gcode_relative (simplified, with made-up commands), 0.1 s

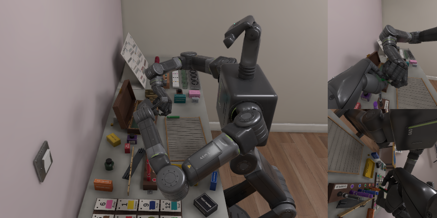R 347 -101 204, 33 55 -77, -83 55 4, 6, tips 18 31 107, 19 60 108, 7 45 66, -10 42 58, -22 41 52. L 361 -90 233, -41 -53 -75, -52 80 -29, 0, tips 15 -38 124, 16 -55 126, 6 -45 63, -10 -43 56, -22 -41 51. Base. Camera 310 999 980, 1 -83 -56, -100 -2 2

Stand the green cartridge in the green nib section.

T1 G91 G1 X0.0 Y0.0 Z0.0 A0.0 B0.0 C0.0 S7.7
T1 M100 (middle) 0.0 -0.4 1.5
